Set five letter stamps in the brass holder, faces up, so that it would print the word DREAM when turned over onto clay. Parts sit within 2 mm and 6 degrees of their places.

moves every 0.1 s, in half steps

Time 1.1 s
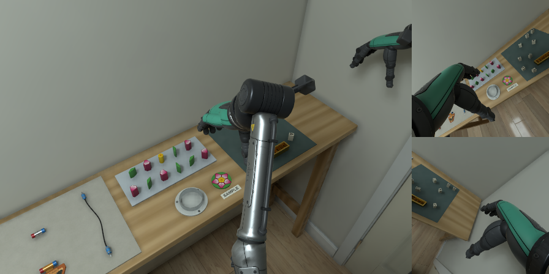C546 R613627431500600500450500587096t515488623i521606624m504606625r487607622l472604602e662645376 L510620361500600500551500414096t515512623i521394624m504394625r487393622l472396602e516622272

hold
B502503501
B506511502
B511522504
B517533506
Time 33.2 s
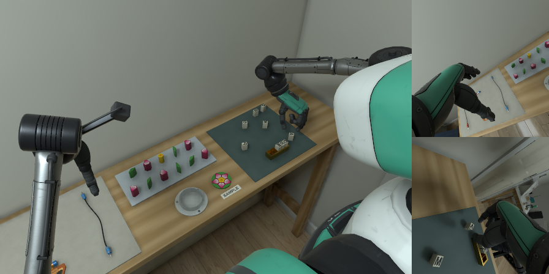C546 R565678432493597478596500471016t515525624i515569626m506543574r490540566l479539560e603604397 L436620345500600501558500418096t515512623i521394624m504394625r487393622l472396602e448622256

R500500500
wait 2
R504508499
R508516501
R510526501500502500500
R508532501t500503500i500496500
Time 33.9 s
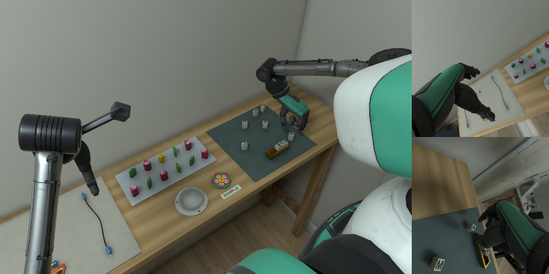C546 R567681432493597478596500472016t515525624i515569626m506543574r490540566l479539560e603605397 L436620345500600501557500418096t515512623i521394624m504394625r487393622l472396602e448622256

R504528499t500505500i500494500
R501520498t500505500i500494500
Rt500505500i500493500
Rt500504500i501493500
Rt500504500i501493500
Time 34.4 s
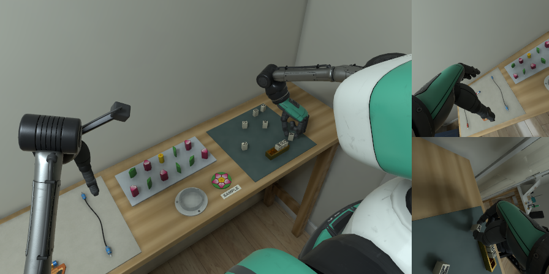C546 R567685432493597478596500471006t515531625i516560626m506543574r490540566l479539560e603607396 L436620345500600501557500418096t515512623i521394624m504394625r487393622l472396602e448622256

Rt500501500i500497499
R500500500t501506498i501493497m500500499r500500499l500500499
Rt501511496i502489495m500500497r500500497l501500497
Rt501514495i502487495
Ri502488496m500500497r500500497l501501497
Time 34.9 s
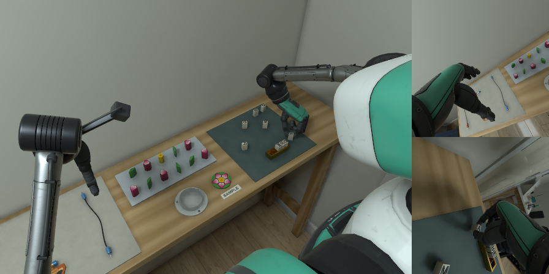C546 R567685432493597478596500471004t515532624i516558625m506543572r490540564l479539557e603607396 L436620345500600501557500418096t515512623i521394624m504394625r488393622l472396602e448622256

R500498500t501513496m500500497r500500497l501500497
R500490500m500500497r500500497l500500498
R500478500m500500497r500500497l500500498
R500458500
R499446497500496500500m500500497r500501497l500501498e513464506
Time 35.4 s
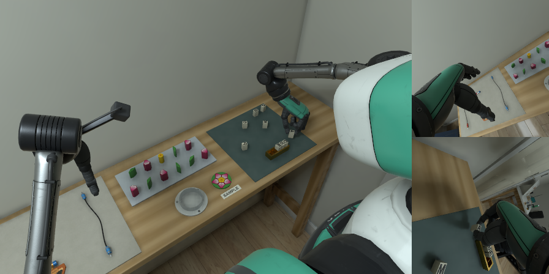C546 R567681432493597478596500471004t515532624i516558625m506544568r490540559l479539554e604605397 L436620345500600500557500418096t515512623i521394624m504394625r488393622l472396602e448622256

R495450496500480500500e509454505
R491468491500460500500m500500497l500501498
R482484484500434500500t502512497m500500497r499501499
R475496479500412500500
R470498477500396500500e515476501
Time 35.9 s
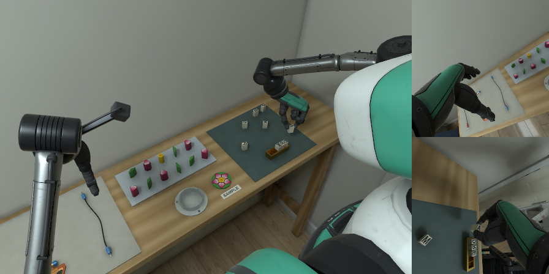C546 R564674429502597478599501514004t515532624i516558625m506544564r490541557l478541551e607597398 L436620345500600500557500418096t515512623i521394624m504394625r487393622l472396602e448621256

R471500473498392499500m500501499r500502499l500501499e519472500
R470500471498390499500e523472499
R472500472498390499500e537480498
R472500472497390501500
R472500472497392501500
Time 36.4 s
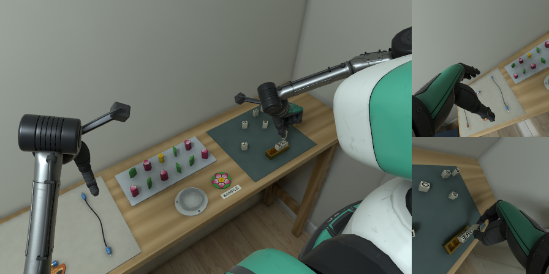C546 R557674422521597488544501590004t515532624i516558625m506545563r490543556l478542550e614592398 L436620345501600500557500418096t515512623i521394624m504394625r487393622l472396602e448622256

R472500470500392500500
R474502470500394500500e557488487
R477504473498402499500e558488486
R480504478497416501500e556502483
R488506485499444502500
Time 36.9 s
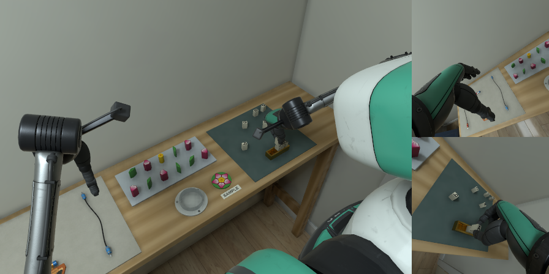C546 R551674416524597508458502591004t515532624i516558625m506545563r490543556l478542550e627590395 L436620345501600501557500418096t515512623i521394624m504394625r487393622l472396602e448622256

R494506494499470502500
hold
hold
hold
hold
hold
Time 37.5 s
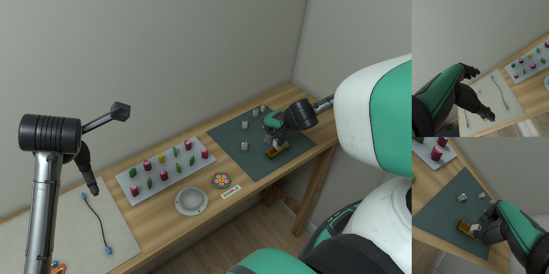C546 R550675415522597511446502584004t515532624i516558625m506545563r490543556l478542550e630591394 L436620345501600500557500418096t515512623i521394624m504394625r487393622l472396602e448621256

R501502498503500503500
R499504497506500506500
R499508497
R501510498
R500512500
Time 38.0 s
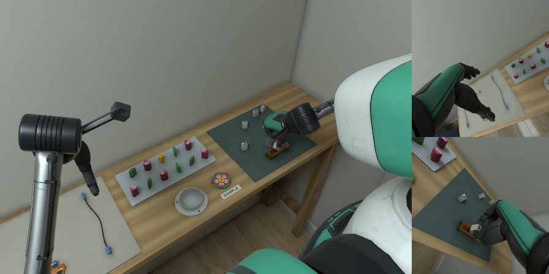C546 R550677415519597514447498585004t515532624i516558625m506545563r490543556l478542550e631592394 L436620345500600501557500418096t515512623i521394624m504394625r487393622l472396602e448621256

R500512500
R500512500
R500512500
R500512500
R500510500t502513496
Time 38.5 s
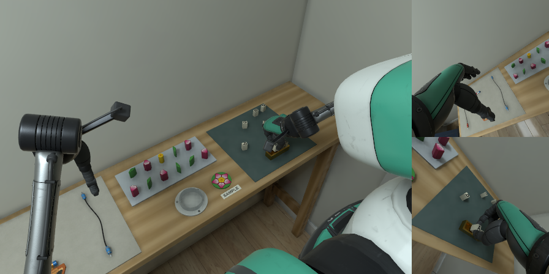C546 R549680415519597514447498585004t515532624i516558625m506545563r490543556l478542550e630593394 L436620345500600501557500418096t515512623i521394624m504394625r487393622l472396602e448621256

R503512499
R501512498
R500512500
R500510500e503516499
R500508500
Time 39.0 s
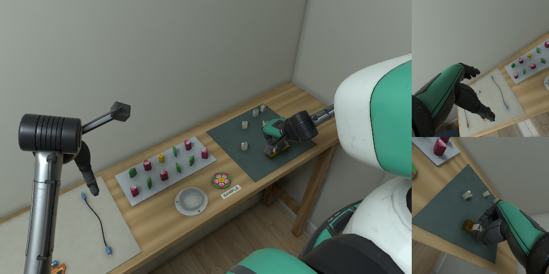C546 R550683415519597514447499584004t516533624i516558626m506545563r490543556l478542550e629595394 L436620345500600501557500418096t515512623i521394624m504394625r488393622l472396602e448621256

hold
hold
hold
hold
Rt502512496i501488496
R502500501t501506498i500494498
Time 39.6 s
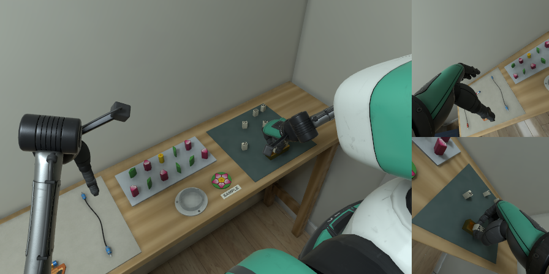C546 R550683415519597514447498585004t516533624i516558626m506545563r490543556l478542550e629596394 L436620345500600501557500418096t515512623i521394624m504394625r487393622l472396602e448622256

R502498501t500499500i501500500
Ri500501500
R500496500t500499500i500502500
R500492500t500498500i500502500
R500484500t500497500i500503500
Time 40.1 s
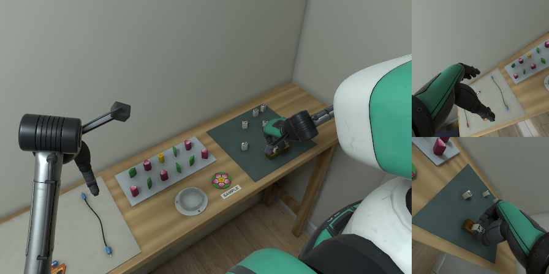C546 R550682415519597514447499585008t515530624i516561626m506545563r490543556l478542550e630596394 L436620345500600501557500418096t515512623i521394624m504394625r487393622l472396602e448622256

R499472502500498500500t500493500i500508500m500500502r500500503l500499501
R499462510499492502500t500495500i499507500m500499507r500499504l501498505
R499466534494476504500m500499505r500496505l500499504
R502480556491458508500m500498505r500498505l501499506
R503490566491450509500m500498504r500500504e538486481
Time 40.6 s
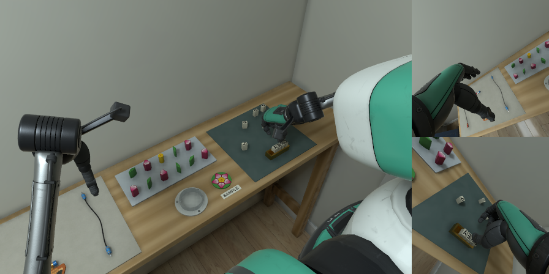C546 R549676423513598513431500572017t515524624i515569626m506543569r490540563l479540557e637593391 L436620345501600501557500418096t515512623i521394624m504394625r487393622l472396602e448622256

R504498565489450509500r500501503l501499504e523480489
R501500561489452509500m500500502r500500502l500500502e505478497
R501500561489454507500m500501502r500500502e490482505
R499500561491458508500e480496510
R498500556492462506500r500500501e480516510
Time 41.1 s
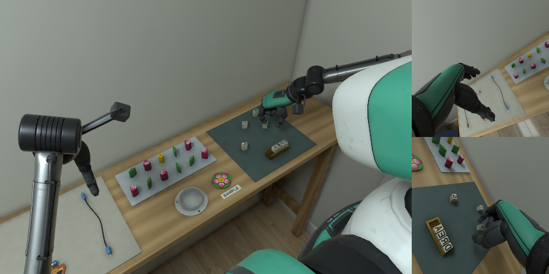C546 R549676438503600507408500540017t515524624i515569626m506542573r490541566l479539559e637589391 L435620345500600501558500418096t515512623i521394624m504394625r487393622l472396602e448622256

R500504551491462503500m500501501e477536511
R499504548491462503500m500501501e473544510
R497506539492468506500e468542513
R498506531494474504500e469532511
R499506516496484501500
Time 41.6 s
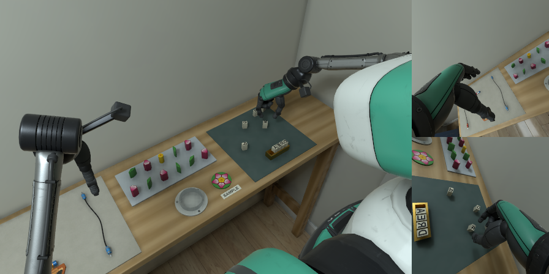C546 R549677448500600500401500514017t515524624i515569626m506543574r490540566l479539559e630598394 L436620345500600500557500418096t515512623i521394624m504394625r488393622l472396602e448622256

R499502508
R499500502
hold
R501500498
hold
R500500500
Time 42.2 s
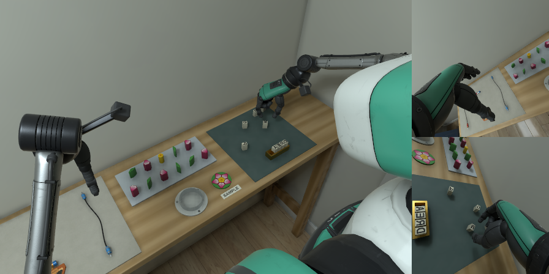C546 R548678448500600500401500513017t515524624i515569626m506543574r490540566l479539559e628599394 L436620345500600501557500418096t515512623i521394624m504394625r487393622l472396602e448622256

R499506497
R496514494
R494524494500502500500
R493530496t500501500i500497499
R497528497t500504500i500494499
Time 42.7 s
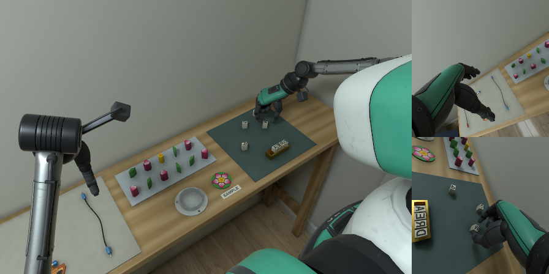C546 R547682447500600500401500514017t515524624i515568626m506543574r490540566l479539559e627601394 L436620345500600501557500418096t515512623i521394624m504394625r488393622l472396602e448622256

R498520499i500495500
R500510500t500504500i500496500
Rt499504500i500496500
Ri500495500
Rt500504500
